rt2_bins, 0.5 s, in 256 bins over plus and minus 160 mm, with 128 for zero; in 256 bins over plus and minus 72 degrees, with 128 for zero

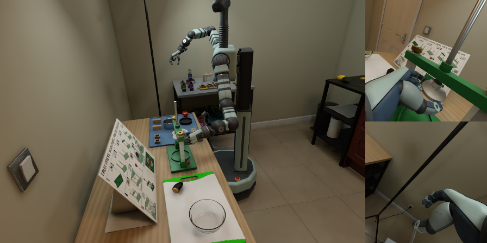R 466 -234 1153, 5 10 -99, 98 16 7, 40, tips 12 13 104, 20 66 105, 6 66 105, -8 34 55. L 272 721 976, 93 -24 -29, -26 -97 -2, 37, tips 12 -5 104, 12 -72 105, 6 -36 62, -8 -34 55. Base. Camera 78 1620 1529, 17 -88 -45, -99 -16 -7

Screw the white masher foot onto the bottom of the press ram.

0 128 128 128 128 128 128 129 128 128 128 128 128 128 128 128 128 128 128 128 127 126 130 133 149 179 235 129 113 126 129 145 126 128 128 124 128 128 125 128 128 128
